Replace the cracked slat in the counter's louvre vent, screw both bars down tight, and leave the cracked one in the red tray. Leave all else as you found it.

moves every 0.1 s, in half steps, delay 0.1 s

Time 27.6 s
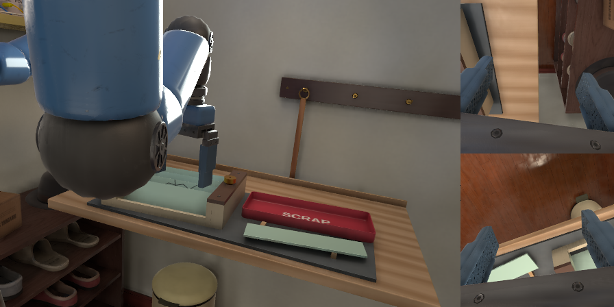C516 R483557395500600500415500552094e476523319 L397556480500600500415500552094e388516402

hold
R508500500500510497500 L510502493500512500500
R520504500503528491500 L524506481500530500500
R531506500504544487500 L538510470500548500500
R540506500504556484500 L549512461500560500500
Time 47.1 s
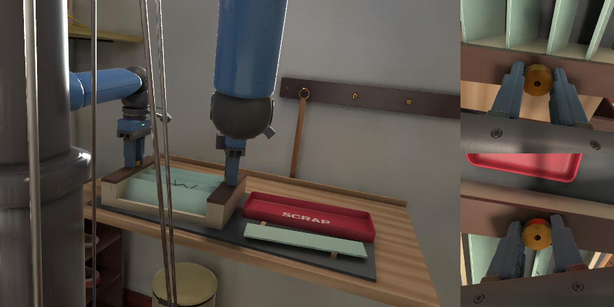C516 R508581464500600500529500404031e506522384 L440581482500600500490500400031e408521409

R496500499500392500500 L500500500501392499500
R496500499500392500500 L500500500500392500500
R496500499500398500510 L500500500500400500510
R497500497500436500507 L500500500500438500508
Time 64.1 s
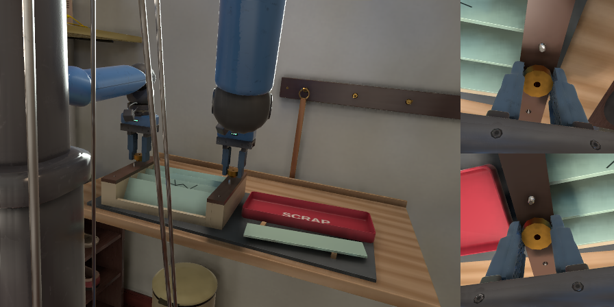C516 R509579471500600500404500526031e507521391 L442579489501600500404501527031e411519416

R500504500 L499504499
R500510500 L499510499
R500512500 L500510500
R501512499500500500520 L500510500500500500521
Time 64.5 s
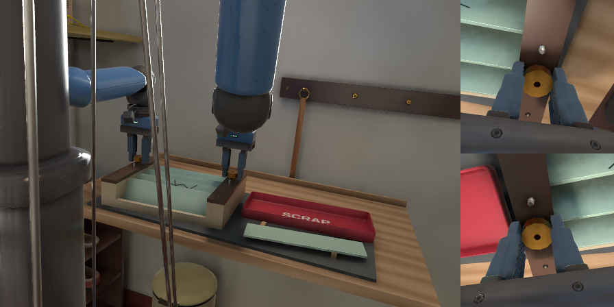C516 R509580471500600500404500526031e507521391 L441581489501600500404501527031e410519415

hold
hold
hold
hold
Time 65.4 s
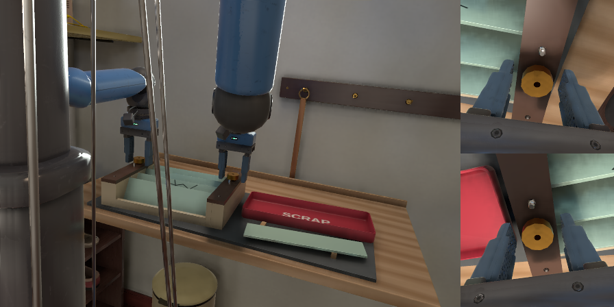C516 R509583471500600500404500526051e507521391 L442583489501600500404501527052e411519416

R500512500500500500460 L500510500500500500460
R500504500500500500460 L500502500500500500460
hold
R499498499500500500460 L501500499500500500460
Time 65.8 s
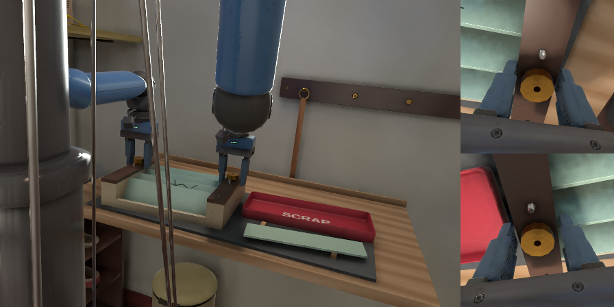C516 R509584471500600500404500526042e507521391 L442584489501600500404501527042e411519416

R499498499500500500490 L501500499500500500490
R500498500500500500490 L500500500500500500490
R500498500500500500490 L500500500501500501490
hold
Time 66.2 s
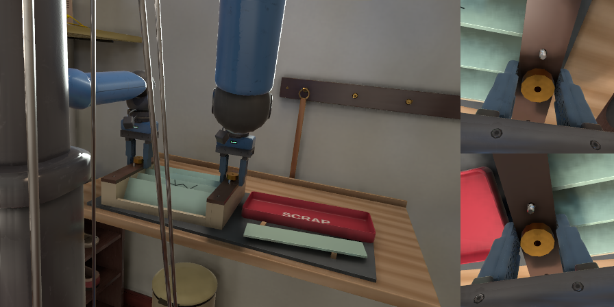C516 R509584471500600500404500526042e507521391 L442584489500600500404500527042e411519416

L500500500500500500500
hold
hold
hold
R500486500 L500486500
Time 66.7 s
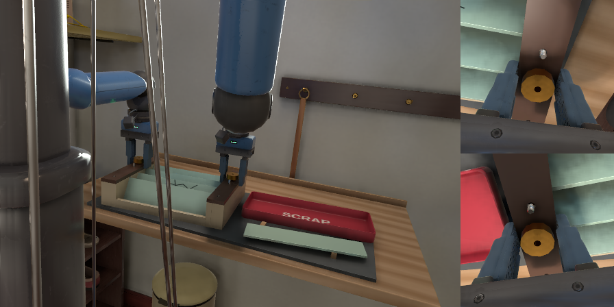C516 R509584471500600500404500526042e507521391 L442584489501600500404501527042e411519416

R500472500 L499472499
R504460499 L494460503
R513456493 L483458509
R539472483 L454478524501506501500
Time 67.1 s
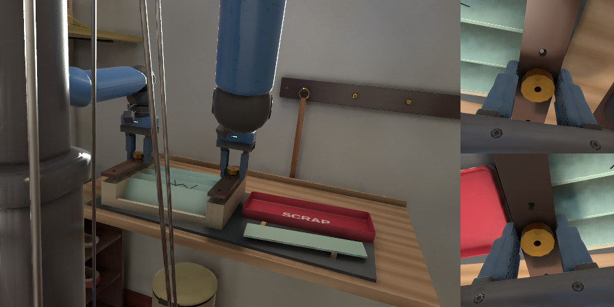C516 R510578471500600500404500526042e507521390 L441578490501600500404500526042e410519416

R566494473 L430508537500510500500
R586506467 L417528545500510500500
R592508464499502499500 L421538543499508501500
R592508464 L442552530499506501500
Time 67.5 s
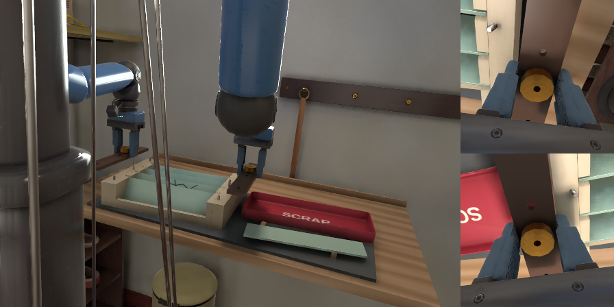C516 R525577465500600500404500526042e510522386 L425581498501600500406501533042e407518421

R592510464 L465562519501504501500
R593510462 L483562509
R594508461500502500500 L496552501
R593508462 L500528500500500500500
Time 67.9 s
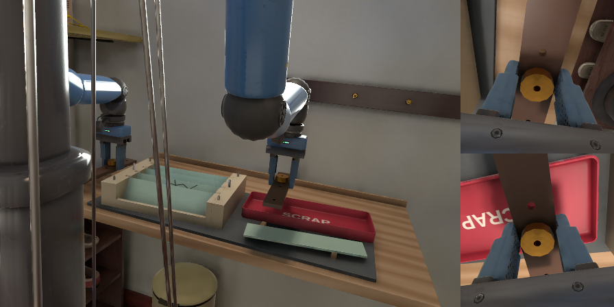C516 R546579457500600500404500527042e513522384 L419594502500600500406500535042e406516425

R593510462
R592508464
R592508464499502499500
R594508464 L500498497
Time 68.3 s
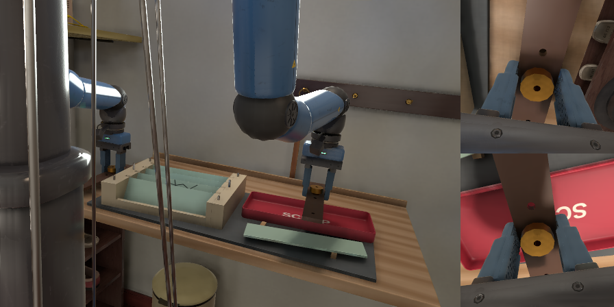C516 R564581450499600500404499528042e517522385 L419597502500600500406500535042e406516426

R594508464
R592508464
R592508464499502499500
R593508462
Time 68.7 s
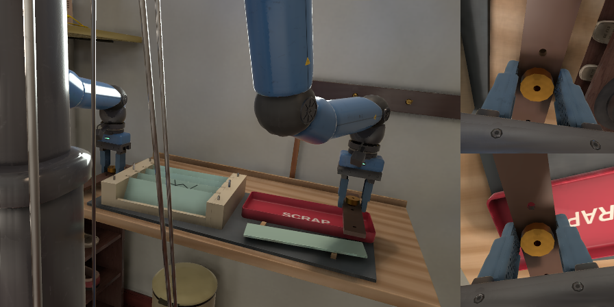C516 R584584442499600500404499529042e525520388 L419597502500600500406500535042e406516426

R590510465501502499500
R580524470
R565540474
R538546484
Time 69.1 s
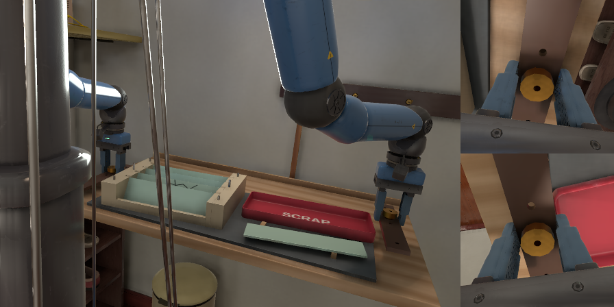C516 R604588434500600501405499530042e537515391 L419597502500600500406500535042e406516426

R517542494
R504526499
hold
hold
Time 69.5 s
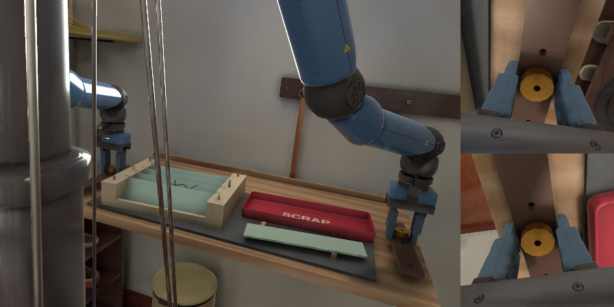C516 R609597432500600500405500530042e544512393 L419597502500600500406500535042e406516426

hold
R499508499 L500508500
R499520499 L500518500
R500522500499502501500 L500520500
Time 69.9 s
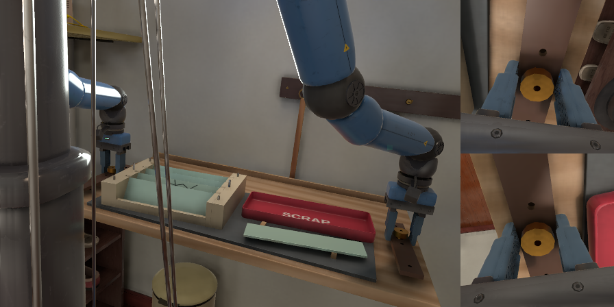C516 R609598432500600500405500530042e545512394 L419599502500600500406500535042e406516427

R500522500499502501511 L500520500500500500511
hold
R499502499
hold
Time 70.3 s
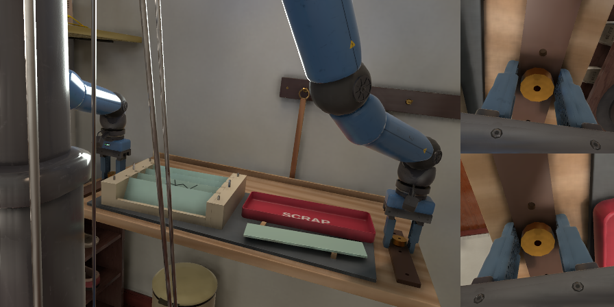C516 R609602432500600500405500531042e547510395 L419602502500600500406500535042e406515428

hold
hold
hold
hold
R501470499 L499474499
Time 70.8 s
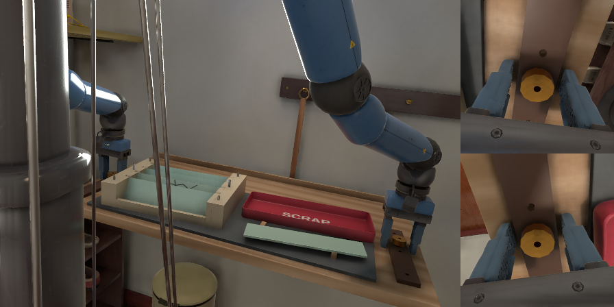C516 R609602432499600500405500531053e547510395 L419602502500600500406500535053e406515428

R499440499500500500528 L500442500
R487420504503502500500 L501418499500502500500
R470414513507508504500 L508408494499506499473
R441434526513518510500 L535420484494524492500
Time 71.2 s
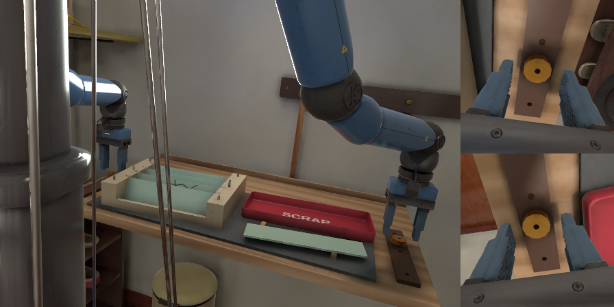C516 R607589433499600502405499532061e539515391 L419588502500600500407500536053e406517423

R414462539519524515500 L563440473487544485500
R401476546521528518500 L585464462481558479500
R400476548521530518500 L596482460480564478500
R400476548523530520500 L599492457481566476500
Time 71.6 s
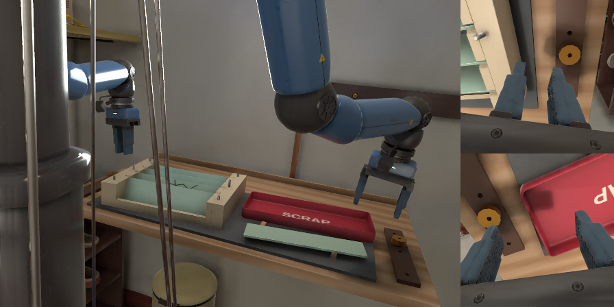C516 R589580441491598516414484548081e527520385 L434577495511599488426516565026e409516425

R400478545523530520500 L599494454480566475500
R400478545523528520500 L596494454480566475500
R399476543524528518500 L594496453480568475500
R399474540524530518500 L593500454480568475500
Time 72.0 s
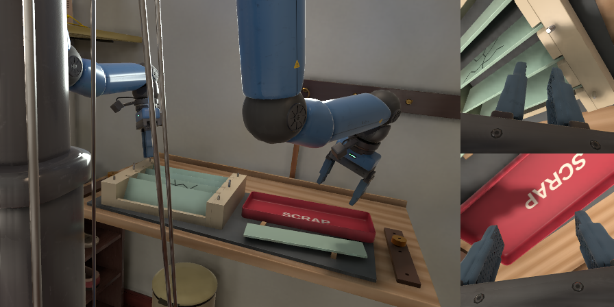C516 R570576450484593533427467560081e518522380 L452576487517594470464535587026e415514430

R398474538524530518500 L589502458481564476500
R398474535524530518500 L573502465484552482500
R398474532523530520500 L555500473489538486500
R397474528524530521500 L528498486494520492500
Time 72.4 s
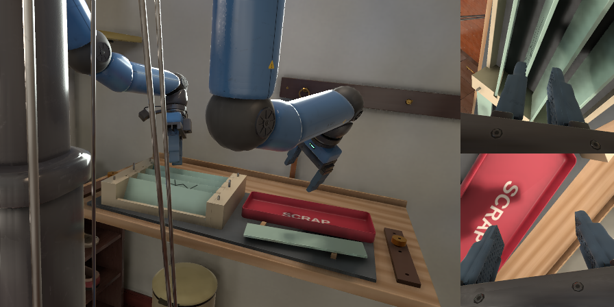C516 R546569459483582554450445567081e502523365 L473576477512585448517550585026e429503441

R397474525526530520500 L507498496499506496500
R397472522524530518500
R398472521523530517500
R404474521523530517500
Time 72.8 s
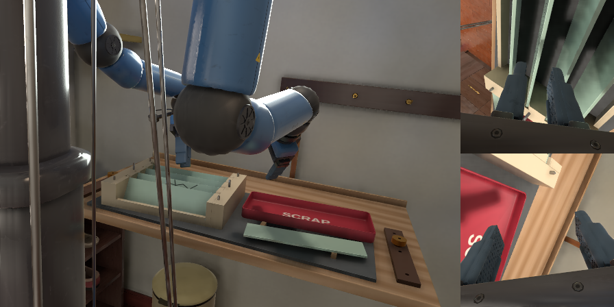C516 R524564464487570571473429565081e497520349 L475576475511584446523551583026e430502442

R410476521523528517500
R424478518521522515500
R436482513516518513500
R459488507510510507500
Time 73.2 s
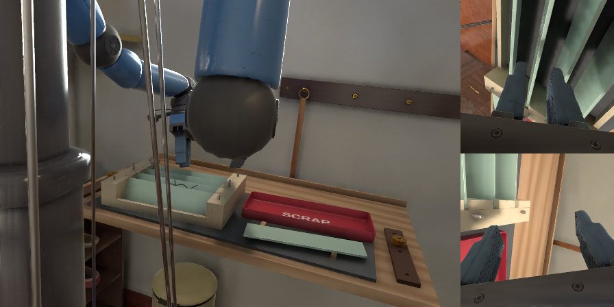C516 R507559468494558581492419558081e504518341 L475576475511584446523551583026e430502441

R483496503
R497500500501500501500
hold
L501502499500500500494
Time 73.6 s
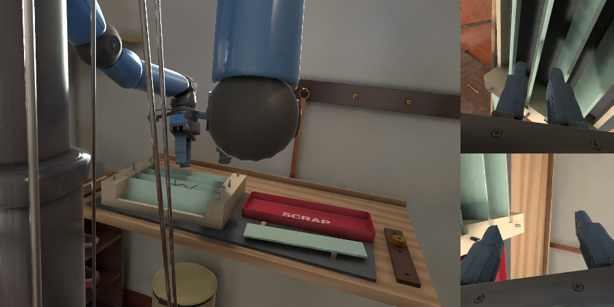C516 R502558469496554584497416554081e508518340 L475576476511584446523551583026e430502441

R500500500 L498516490
L494534480
L491540477
L493536479
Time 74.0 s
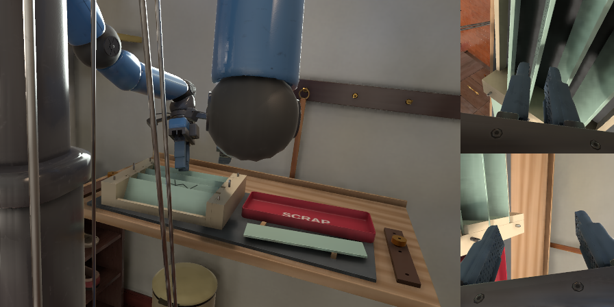C516 R502558469496554584497416554081e508518340 L474581473511583446523551583020e429504440

L494532480
L496528484
L498518490
L500506497
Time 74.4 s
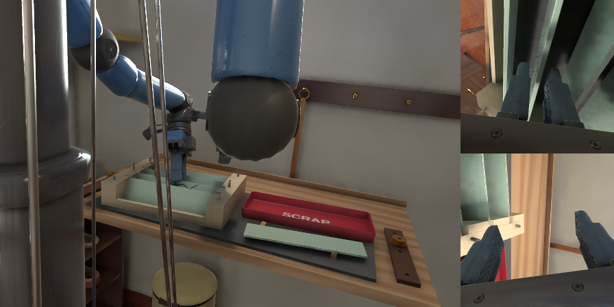C516 R502558469496554584497416554081e508518340 L473588469511583446523551583020e429505439

hold
L499498501500500500480
hold
hold
hold
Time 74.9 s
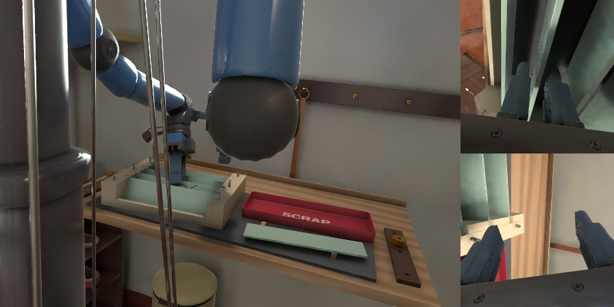C516 R502558469496554584497416554081e508518340 L473588469511584446523551583020e429505439

hold
hold
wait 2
L503488506
L504476513
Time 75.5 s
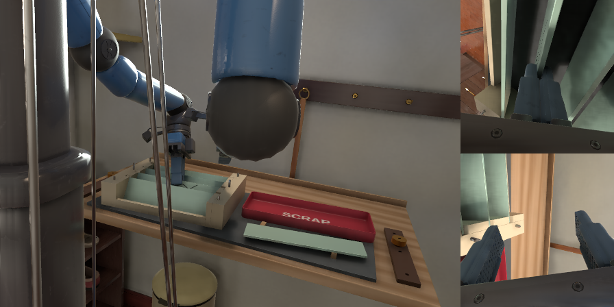C516 R502558469496554584497416554081e508518340 L473588469511583446523551583004e429504439

L506460523
L509448528
L509444531
L509442528
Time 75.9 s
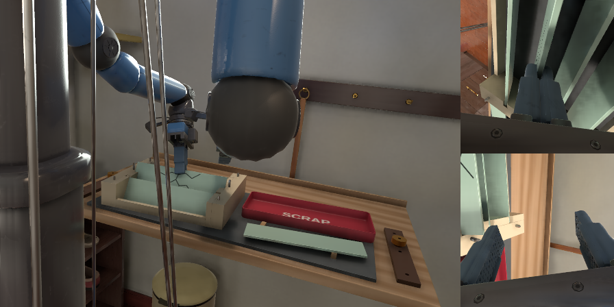C516 R502558469496554584497416554081e508518340 L475579474511584446523550583004e430503441

L510430521499496501500
L517422511499490501500
L544434510497476500500
L572452512494462500500
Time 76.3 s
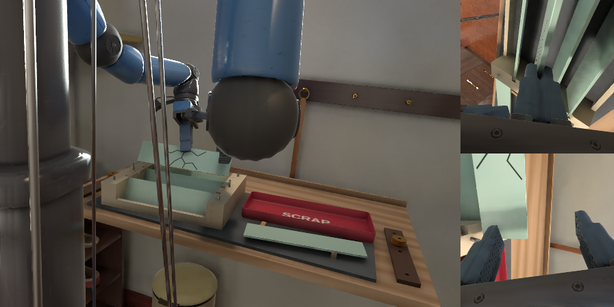C516 R502558469496554584497416554081e508518340 L478564479514584447517551584004e430502442

L575482515494464500500
L560506514496472499500
L533510507497484500500
L509504503500494500500
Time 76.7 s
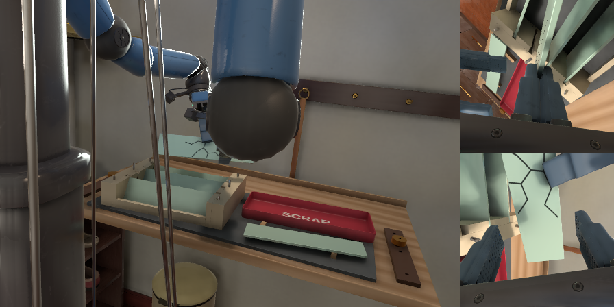C516 R502558469496554584497416554081e508518340 L492560481526582448498554584004e434497445

hold
hold
R500510517500500500493 L499500499
R499522535
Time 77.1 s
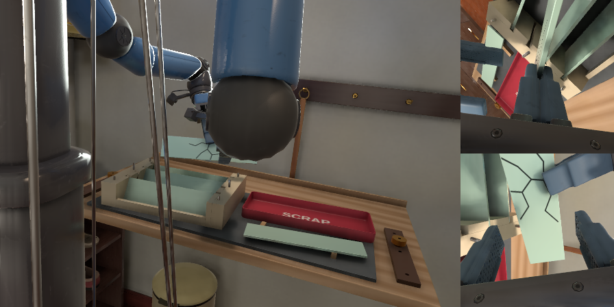C516 R502558469496554584497416554081e508518340 L493561481527582449496554584004e435497445

R500526542500500503500
R500524540
R499520533
R497514523
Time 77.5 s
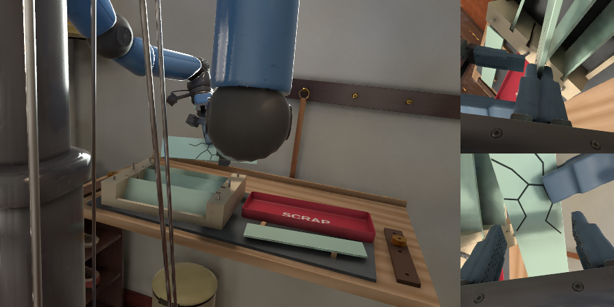C516 R502563477495554584498416554074e507521349 L493561482527582449496554584004e435497445

R497506511
hold
hold
R500500500500500500460
